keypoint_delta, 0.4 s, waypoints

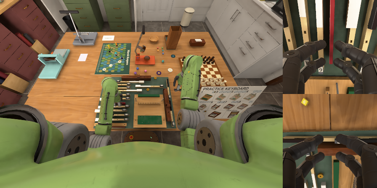R 279 631 379, 0 100 0, 0 0 -100, 21, tips 18 -18 146, 18 18 147, -18 18 147, -18 -18 147. L -179 700 284, 0 100 1, 0 -1 100, 13, tips 18 14 147, 18 -14 147, -18 -15 147, -18 15 147. Base. Head 0 63. Camera 1565, 0 89 45, 100 0 0

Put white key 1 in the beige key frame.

R500500500501500504501500495t500500500i500500500m500500500r500500500 L581480483501500503502499492t500503500i500497500m500497500r500503500 E500499
